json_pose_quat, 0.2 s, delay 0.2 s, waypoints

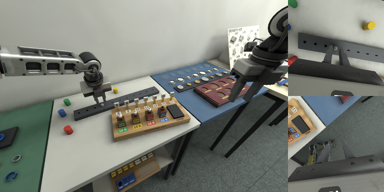R 400 -322 1002, 0 0 -100, 0 -100 0, 40. L 553 187 874, 21 9 -97, 41 -91 0, 21. Base. Camera 125 -3 1240, 78 -3 -63, -4 -100 0
{"right": {"position": [0.400, -0.322, 1.002], "rotation": [0.002, 1.000, 0.002, 0.001], "gripper": 0.040}, "left": {"position": [0.553, 0.187, 0.874], "rotation": [0.022, -0.971, -0.209, -0.111], "gripper": 0.021}, "base": [0.000, 0.000, 0.000]}

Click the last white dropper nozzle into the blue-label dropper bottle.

{"right": {"position": [0.401, -0.321, 1.002]}, "left": {"position": [0.553, 0.187, 0.853]}}
